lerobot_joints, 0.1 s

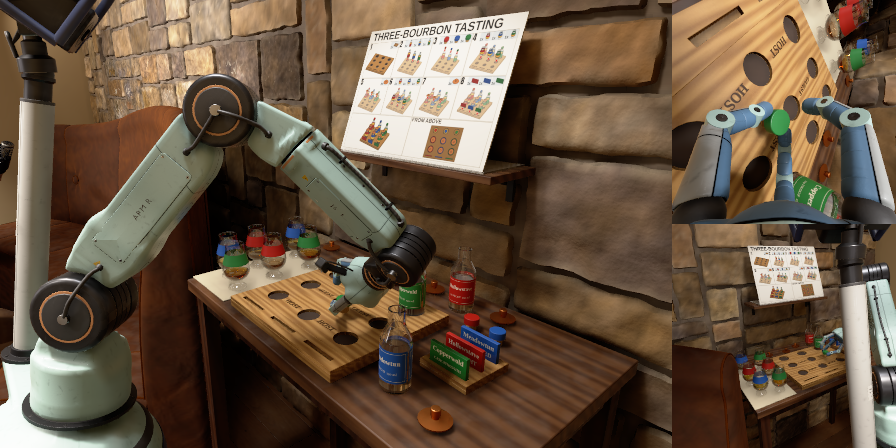R joints 40 24 103 50 85 -85, 394 -116 76, 14 78 -61, 90 15 40, 36, tips 0 -23 147, 28 16 146, -20 13 147. Torso joints 157. Base. Camera -148 -772 486, 60 75 -29, 78 -63 -1
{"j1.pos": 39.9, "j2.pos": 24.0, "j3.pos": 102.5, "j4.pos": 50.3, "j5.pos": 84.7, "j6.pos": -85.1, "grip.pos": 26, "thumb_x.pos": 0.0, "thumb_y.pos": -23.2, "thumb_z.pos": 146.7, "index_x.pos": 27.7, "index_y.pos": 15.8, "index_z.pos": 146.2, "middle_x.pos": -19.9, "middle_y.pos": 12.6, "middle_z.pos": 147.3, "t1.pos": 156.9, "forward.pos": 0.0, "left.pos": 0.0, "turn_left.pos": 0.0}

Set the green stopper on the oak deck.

{"j1.pos": 40.0, "j2.pos": 24.4, "j3.pos": 102.3, "j4.pos": 49.6, "j5.pos": 84.5, "j6.pos": -85.2, "grip.pos": 15, "thumb_x.pos": 0.0, "thumb_y.pos": -15.4, "thumb_z.pos": 143.7, "index_x.pos": 28.0, "index_y.pos": 15.9, "index_z.pos": 146.3, "middle_x.pos": -12.4, "middle_y.pos": 2.5, "middle_z.pos": 143.2, "t1.pos": 156.9, "forward.pos": 0.0, "left.pos": 0.0, "turn_left.pos": 0.0}
